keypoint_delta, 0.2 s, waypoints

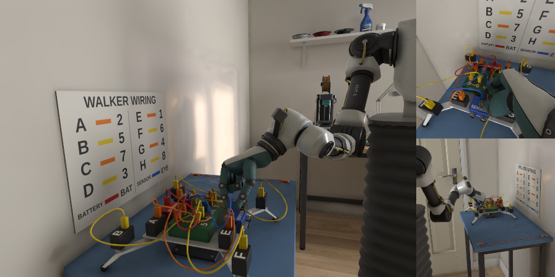R 46 223 495, -22 82 -52, -94 -3 34, 0, tips 15 38 124, 16 59 126, 6 45 63, -10 43 56, -22 42 51. Base. Camera 324, -1 16 99, 100 4 0

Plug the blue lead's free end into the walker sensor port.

R501505500505502499496502502t504533483i506467483r500500500l501499500 B500500500
